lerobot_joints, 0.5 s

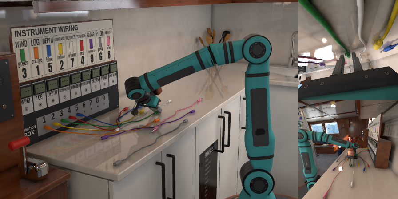R joints -20 -3 115 -43 95 126, 578 13 18, -12 -76 -64, 99 -16 0, 23. Camera -210 1647 541, 44 -86 -25, -89 -45 -2
{"j1.pos": -19.6, "j2.pos": -3.4, "j3.pos": 114.7, "j4.pos": -42.9, "j5.pos": 95.1, "j6.pos": 126.4, "grip.pos": 21}

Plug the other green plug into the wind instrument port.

{"j1.pos": -19.6, "j2.pos": -3.2, "j3.pos": 114.8, "j4.pos": -42.9, "j5.pos": 95.0, "j6.pos": 126.5, "grip.pos": 0}
